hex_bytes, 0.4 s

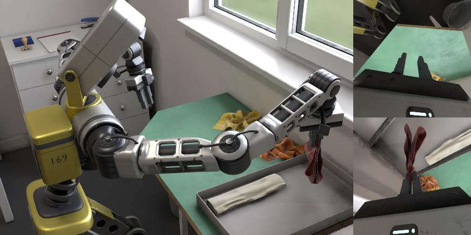R 355 666 975, 7 97 23, -100 8 -5, 5. L -149 743 1391, 21 97 -14, 49 2 87, 30. Base. Camera 875, -3 50 86, 100 5 0

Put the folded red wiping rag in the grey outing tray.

9A66BC83983F80D9D1F98800800800800800800B96800800800
